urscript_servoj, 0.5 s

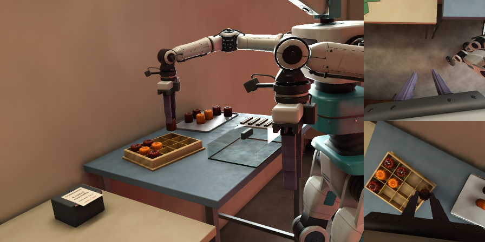R joints 100 30 -107 61 -79 82 -128, 608 -261 115, 5 -2 -100, -40 -92 0, 36. L joints 100 89 -87 104 -87 102 -15, 363 490 169, 0 0 -100, -51 -86 0, 50. Torso joints 385. Base. Camera 597 1148 508, -2 -96 -28, -99 5 -10
servoj([1.7416, 0.5320, -1.8641, 1.0687, -1.3857, 1.4319, -2.2254]) # right
rq_move(183) # right
servoj([1.7428, 1.5512, -1.5269, 1.8239, -1.5168, 1.7805, -0.2620]) # left
rq_move(155) # left
set_torso([0.385])
set_base([0.000, 0.000, 0.0000])

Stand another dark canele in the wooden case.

servoj([1.6951, 0.2324, -1.8099, 0.8483, -1.3792, 1.4526, -2.3430]) # right
rq_move(185) # right
servoj([1.7427, 1.5518, -1.5271, 1.8231, -1.5162, 1.7797, -0.2631]) # left
set_base([0.000, 0.000, -0.0003])
